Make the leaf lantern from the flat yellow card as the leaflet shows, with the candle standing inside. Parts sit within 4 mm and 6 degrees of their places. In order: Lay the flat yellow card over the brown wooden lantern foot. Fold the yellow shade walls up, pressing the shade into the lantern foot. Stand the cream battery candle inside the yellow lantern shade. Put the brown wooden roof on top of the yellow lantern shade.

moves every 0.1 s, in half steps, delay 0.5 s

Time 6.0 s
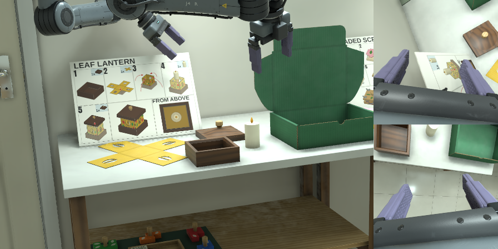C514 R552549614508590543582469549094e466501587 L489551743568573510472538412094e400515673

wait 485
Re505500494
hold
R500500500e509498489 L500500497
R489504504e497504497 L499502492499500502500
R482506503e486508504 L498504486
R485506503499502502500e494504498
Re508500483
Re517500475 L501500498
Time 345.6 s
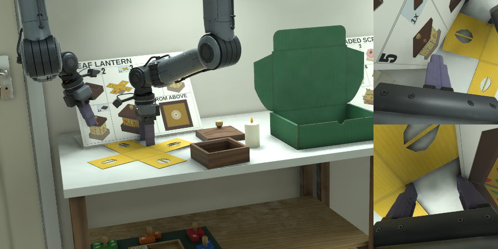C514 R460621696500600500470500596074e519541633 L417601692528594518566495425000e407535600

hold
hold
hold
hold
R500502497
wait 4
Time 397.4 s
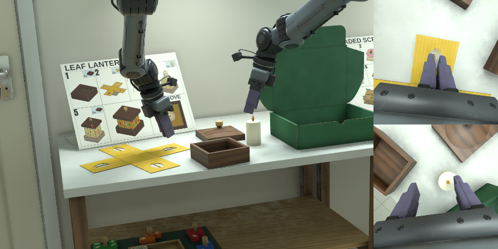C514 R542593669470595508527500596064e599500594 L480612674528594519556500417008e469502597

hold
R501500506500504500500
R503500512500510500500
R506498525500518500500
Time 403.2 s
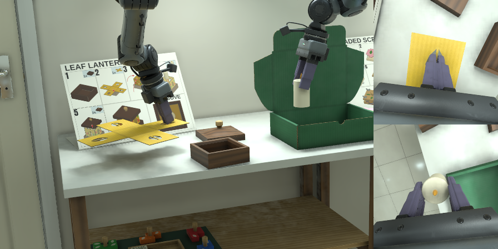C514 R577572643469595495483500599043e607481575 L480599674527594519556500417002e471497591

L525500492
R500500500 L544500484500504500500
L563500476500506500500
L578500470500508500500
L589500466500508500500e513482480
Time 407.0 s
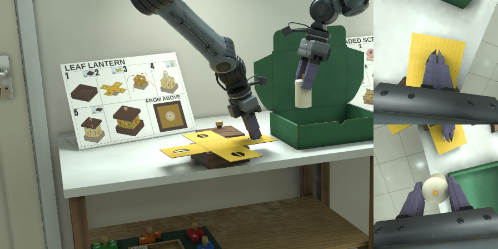C514 R577572643470595495482500598043e607481575 L544609650531594513538500408009e479499595

hold
hold
L500498500
L500496500
L498492499
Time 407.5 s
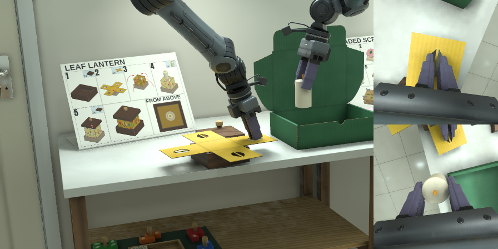C514 R577572643470595495482500598043e607481575 L544609651531594513538500408009e479499595

L496484499
L493478497497500503500
L475478490494500508500
L455482482490502512539e477494487
L429492471482502519500e469496491
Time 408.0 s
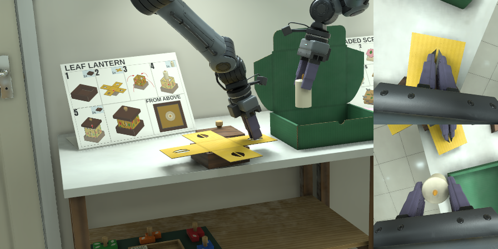C514 R577572643470595495482500598043e607481575 L544608650531594513538500408009e479499594

L414500467478502524500e468498495
L414504467480502525500e470502499
L423504469482502522500e472506503
L444504478487502516500
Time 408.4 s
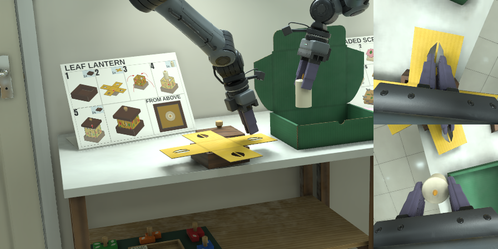C514 R577572643470595495482500598043e608481575 L539603648526596508538498407009e476497591

L464502487491500511500
L484502495495500506500
L496500499
L500500500
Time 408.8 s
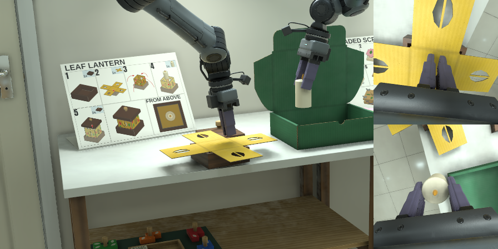C514 R577572643470595495482500598043e607481575 L521603641509599493537490408009e469497590

hold
hold
L500500500
hold
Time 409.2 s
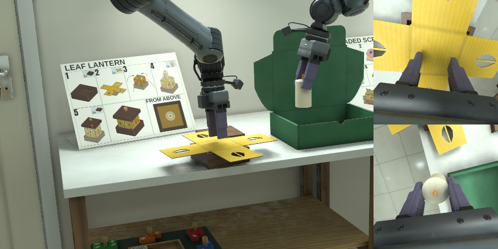C514 R577572643470595495482500598043e607481575 L516604639504599489538489408048e467498591

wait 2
L500508500
L500516500
L500522500
L500526497
L500524500
L500520500
L500526500
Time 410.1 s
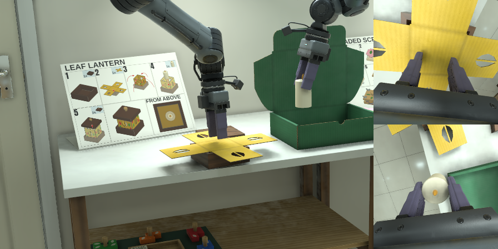C514 R577572643470595495482500598043e607481575 L516605639504599489538489408048e468498591

L498532499
L498538499
L498544499
L498546499497500500500
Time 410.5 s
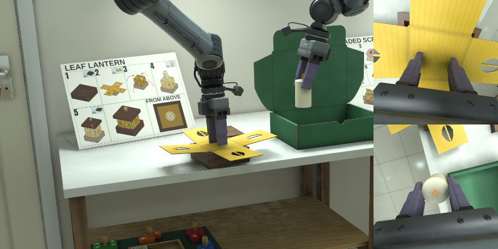C514 R577572643470595494482500598043e607481575 L516609639504599490538489408047e470498592

L497542500502500501500
L500532500507500503500e502508514
L500520500512500504500
L500516500510500503500
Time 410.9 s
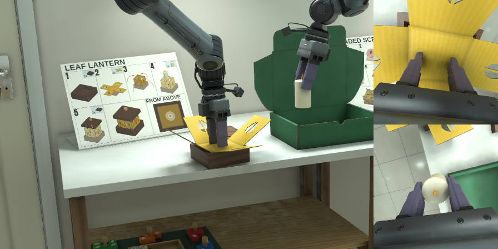C514 R577572643470595494482500598043e607481575 L516611639504600492538491408047e471499593

L501512498506500502500
hold
L501512498
hold
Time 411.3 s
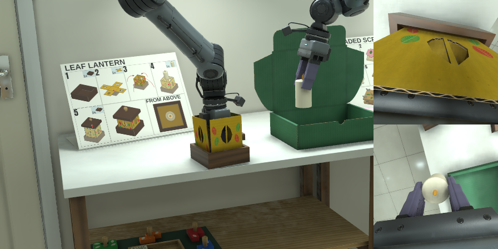C514 R577572643470595495482500598043e607481575 L516617639501600496538496407048e472501595

hold
Le491508511
Le474514520
Le463518527
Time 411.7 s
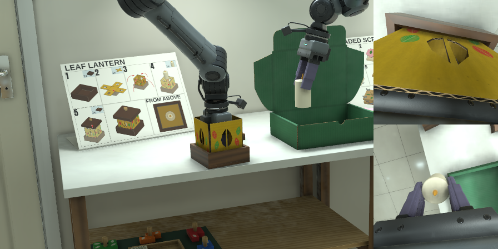C514 R577572643469595495482500598043e607481575 L516618639500600500538500407048e472500595

Le459518531
L501508498e465516528
L500496497e476506511
L500476497e481496495
L500446500e476488486
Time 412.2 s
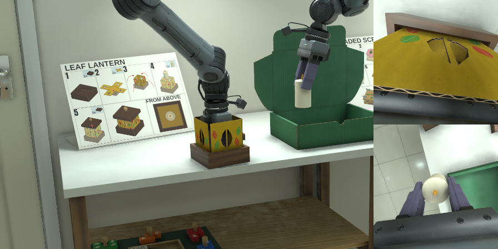C514 R577572643469595495482500598043e607481575 L516618639500600500538500408048e467502598

R497500500 L500422500e467486484
R490500500 L500408500e463488488
R478500498 L501406506e466494498
R458500497 L501416518501498498500e472500509
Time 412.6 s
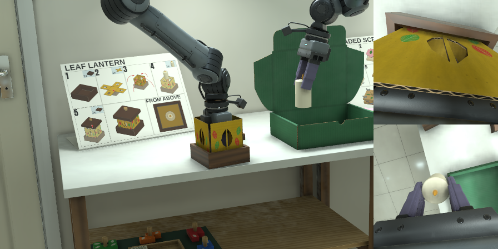C514 R577572643470595495482500598043e607481575 L516616639500600500538500407048e461504600

R438500497 L503432538502498494500e481506518
R418502496e466490485 L506454563503496493500e492508517
R407502497e485488490 L508476583506496489500e506508512
R404500498e511496499 L509492597506494487500e520504501
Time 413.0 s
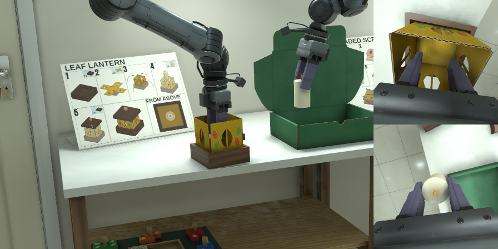C514 R574572643470595494482500598043e606481575 L516597639500600500538500407048e453501598

R403500494e536514516 L508504602506494487500
R403500494e547534538 L508514596506494487500
R405500493e540552555 L507522590507496488500
R404500492e518560563 L505530583507496488500
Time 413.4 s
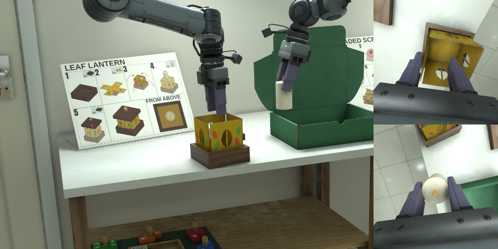C514 R557572642470595494482500598043e599480572 L517586652506600503540500408048e451503601

R407502492e499560566 L505534583507494488500
R418500493e484552559 L506534582506494487500
R436500497e475540544 L506532579506496487500e545518544
R456500498 L505528571506496489500
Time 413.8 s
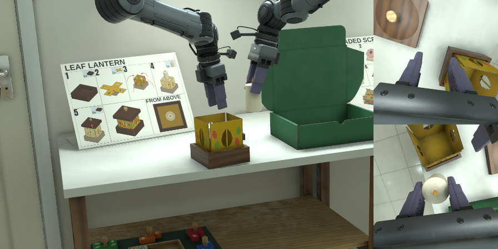C514 R536572641470595494482500598043e608487580 L518589673515598508544500410048e462504601

R473498499 L504524559505496494500
R490498500 L507516539502498494500
L502510522
R498500499 L498504509501500498500
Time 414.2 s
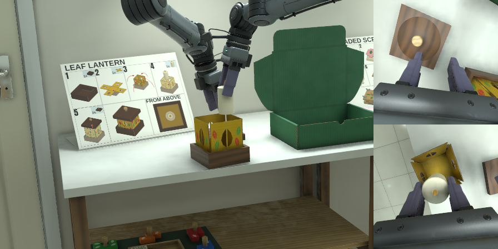C514 R518573639470595495482500598043e605498592 L520597691524596513547500412048e475507608

hold
hold
hold
R502508501 L500502500
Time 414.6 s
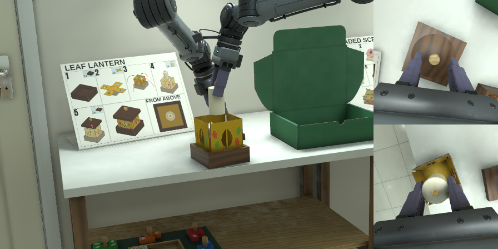C514 R515573639470595495482500598043e603500594 L520601701528595515549499413048e479509615

R500520500 L500504500
R500534500 L500508500
R500548500 L500510497
R501562498 L500512497
R500572500 L500514497
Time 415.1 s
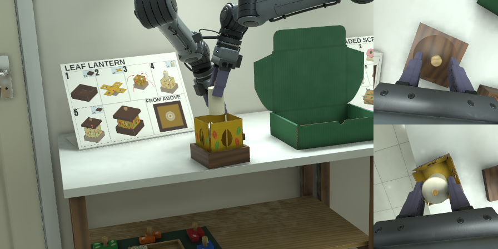C514 R515573639470595495482500598043e603500594 L520601701528595516548500413048e479509615

R502572501e475508508 L501518498
R504566501e480512515 L501520498
R504556501e483510515 L501518498
R500544500 L500518497
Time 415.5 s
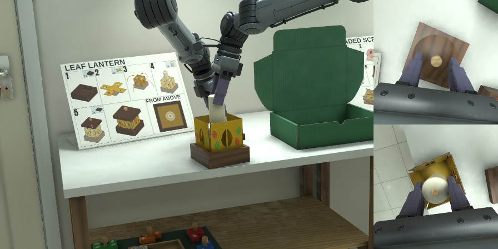C514 R515582639470595494482500598043e598499591 L520602701528595516548500413048e479509616

R500530500 L500516500
R502520501 L500514500
R502514501 L502510501
R500510500 L500510500
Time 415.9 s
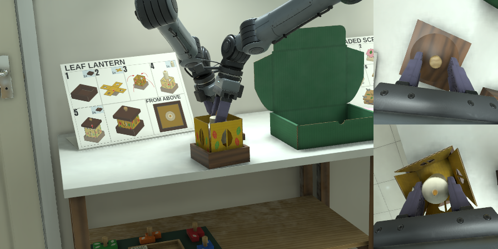C514 R515596639470595494482500598043e594500592 L520606701528595516548500413048e480510617

hold
R500502500 L500504500
R500502500500500500510 L500502500500500500460
R500502500500500500509 L500500500500500500460
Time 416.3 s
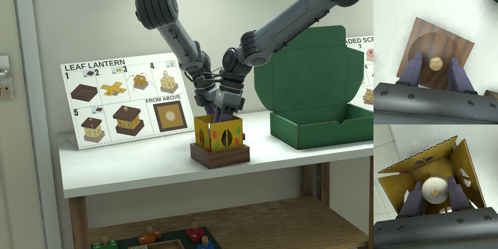C514 R515604639470595494482500598043e591502595 L520610700528595516548500413048e480510619

L500500500500500500460
hold
hold
L500500500500500500462
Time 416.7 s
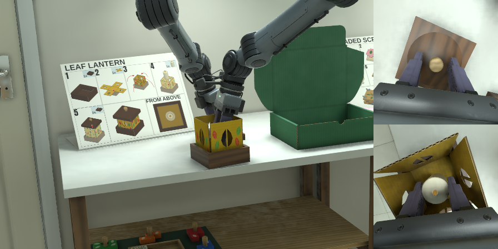C514 R515605639470595494482500598043e590502595 L520611700528595516548500413048e480510620

hold
hold
hold
R500496500 L500494497
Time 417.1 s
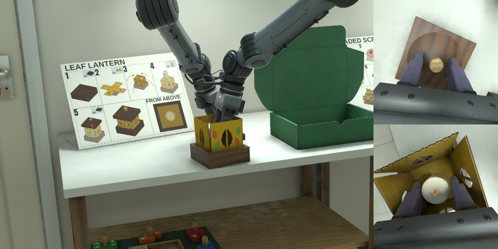C514 R515605639470595494482500598052e590502595 L520611701528595516548500413031e480510620

R500490500 L500488497e492500494
R498476499 L500474500
R497462500 L500456503
R500448500 L500438500
R503438500e526490487 L500424500
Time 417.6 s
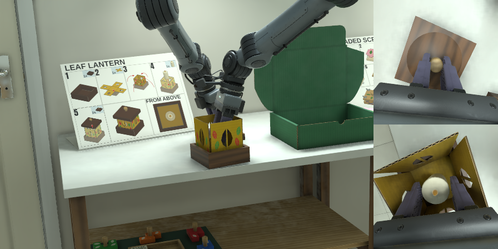C514 R515604639470595494482500598052e590502595 L520611700528595516549500413022e480510619

R500438500e526494493 L500414500
R499446502 L500412503
R498460499 L500422500
R501476498 L500436500
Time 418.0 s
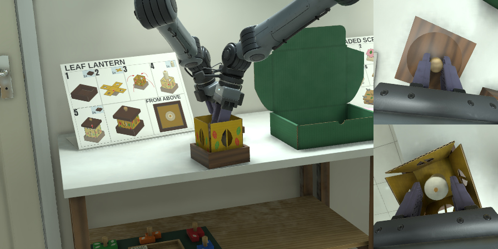C514 R515596639470595494482500598052e593500592 L520601700528595516549500413022e479509615

R500488500 L503456500
L500472503e486502502
L499486502e489502501
Le497500500
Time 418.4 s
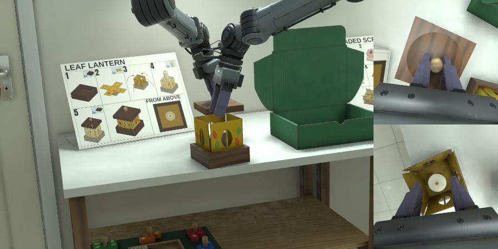C514 R515585639470595495482500598052e598498591 L520583700528595516549500413022e478507609

hold
hold
hold
hold
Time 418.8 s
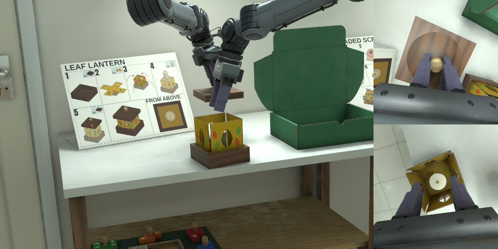C514 R515583639470595494482500598052e598498591 L520576700528595516548500412022e475507608

R502498488 L500500487500498500500
R501496473 L500500472
R503494446 L495500445500498500500
R502490424e530482485 L496500422500496500500
R503488407e533478481 L495502404500496500500
R505486398e527472473 L493502397500496500500
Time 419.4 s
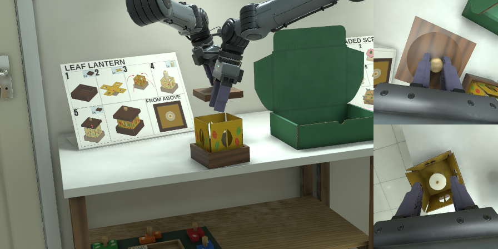C514 R515583639470595494482500598052e599498591 L520576700528595516549500413022e475507607

R503486394e521468471 L492500391500496500500
R503486394e515466471 L492500391500494500500
R502486404e511468473 L494502393500494500500
R504488418 L494502395500496500500
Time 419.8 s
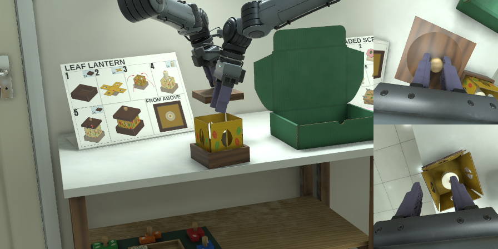C514 R516581626470595494482500598052e604494587 L520576687528595517551500414022e467501596

R504492441 L494500405500496500500e464450461
R500496464 L495500417499496502500e450468483
R498498486 L495500439e448486501
L496500463500498500500e458496510
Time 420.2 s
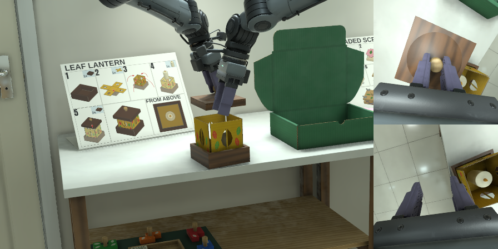C514 R517578603470595494482500598052e608487580 L518576663527595518554500416022e457489582

L500500484e475502508
Le492502504
hold
R500500500
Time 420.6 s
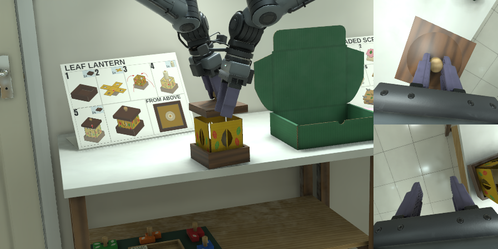C514 R517577591470595494482500598052e609484578 L517576643526595518557500418022e447481577

hold
L500502500
L500506500
L500510500
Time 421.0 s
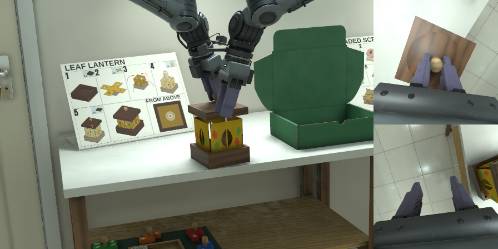C514 R517576591470595494482500598052e609484578 L517576640526595519557500418022e444481578

L500514500
L500518500
L500520500
L500518500
L499516502
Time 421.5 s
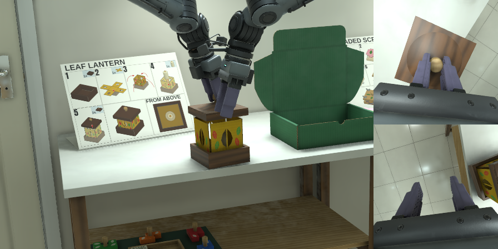C514 R517577591470595494482500598052e609484578 L517578640526595519557500418022e444482579

L500514500
L500510500
hold
L498502499
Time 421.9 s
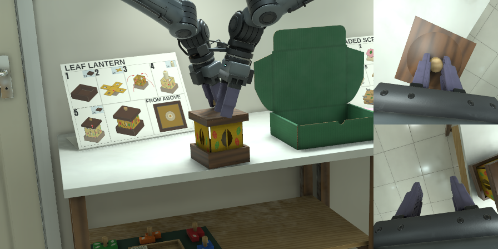C514 R517577591470595494482500598052e609484578 L517582640526595519557500418022e445483580

hold
hold
L500500500
hold
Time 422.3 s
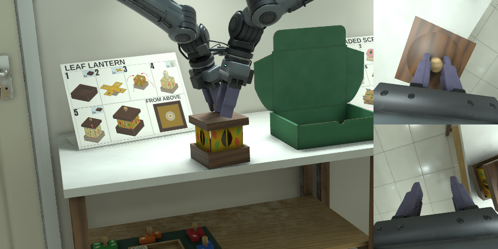C514 R517577591470595494482500598052e609484578 L517584640527595519557500418022e445484580

hold
hold
L500500500500500500525
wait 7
L500498500
L498492499
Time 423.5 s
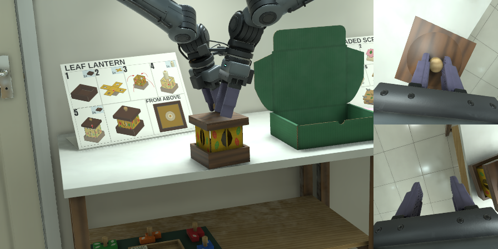C514 R517577591470595494482500598052e609484578 L517584640527595519557500418039e445484580

L497482497
L494468495
L489452494e475480493
L479438488e445478505
L471432482e428478516
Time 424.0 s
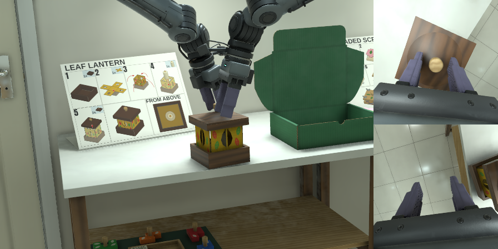C514 R517577591470595494482500598052e609484578 L517583640527595519557500418047e445484580

L466438478e423480525
L472450480e435484527
L480466487e455490521
L488480493e474494513
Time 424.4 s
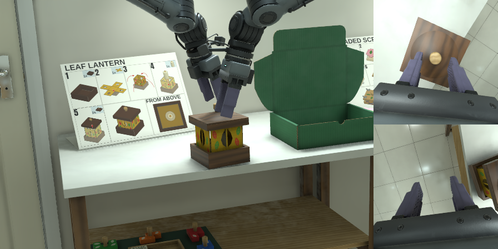C514 R517576591470595494482500598052e609484578 L514573638527595519557500418047e439479579

L495492496
L498498499
hold
hold
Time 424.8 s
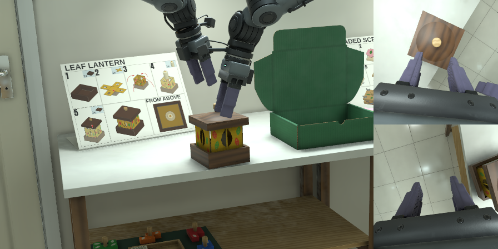C514 R517577591470595494482500598052e609484578 L508562634527595519557500418047e425476584

hold
hold
hold
hold
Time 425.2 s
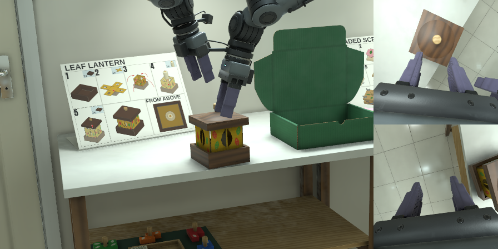C514 R517577591470595494482500598052e609484578 L508561633527595519557500418047e423475584

hold
hold
hold
hold
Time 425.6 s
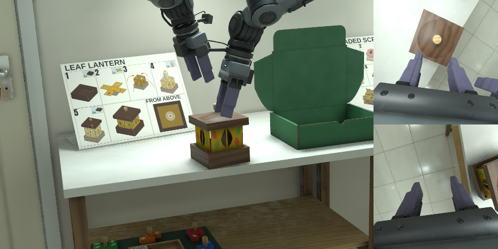C514 R517577591470595494482500598052e609484578 L508561633527595519557500418047e423475584

hold
hold
hold
hold
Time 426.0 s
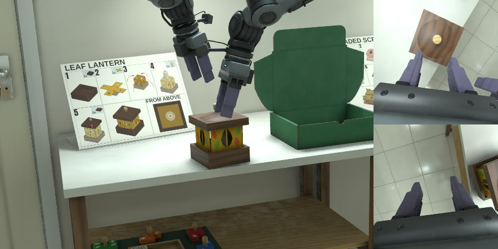C514 R517577591470595494482500598052e609484578 L508561633527595519557500418047e423475584

done
